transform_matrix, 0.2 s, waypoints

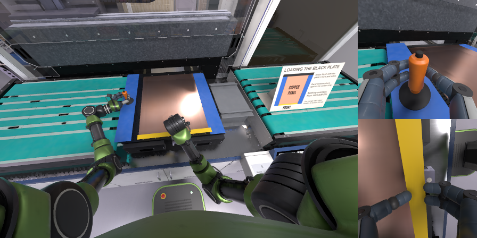R 442 -19 188, 0 0 -100, -100 0 0, 18, tips 0 -18 129, 12 18 130, -12 18 130. L 746 296 248, 90 -40 -17, -40 -92 0, 22, tips 0 20 145, 12 -19 146, -12 -19 146. Base. Camera 105 -6 842, 56 -6 -83, -11 -99 0
right matrix: 0.004 -1.000 0.002 0.442 -1.000 -0.004 -0.002 -0.019 0.002 -0.002 -1.000 0.188; gripper: 0.018; thumb: 0.000 -0.018 0.129; index: 0.012 0.018 0.130; middle: -0.012 0.018 0.130
left matrix: 0.157 -0.402 0.902 0.746 -0.069 -0.915 -0.396 0.296 0.985 0.000 -0.172 0.248; gripper: 0.022; thumb: 0.000 0.020 0.145; index: 0.012 -0.019 0.146; middle: -0.012 -0.019 0.146
base: 0.000 0.000 0.000

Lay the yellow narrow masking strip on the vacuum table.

right matrix: 0.004 -1.000 0.003 0.441 -1.000 -0.004 -0.002 -0.016 0.002 -0.003 -1.000 0.181; gripper: 0.003; thumb: 0.000 -0.015 0.128; index: 0.012 0.016 0.130; middle: -0.012 0.016 0.130
left matrix: 0.157 -0.402 0.902 0.745 -0.070 -0.915 -0.396 0.293 0.985 -0.001 -0.172 0.246; gripper: 0.007; thumb: 0.000 -0.009 0.131; index: 0.012 0.005 0.136; middle: -0.012 0.005 0.136
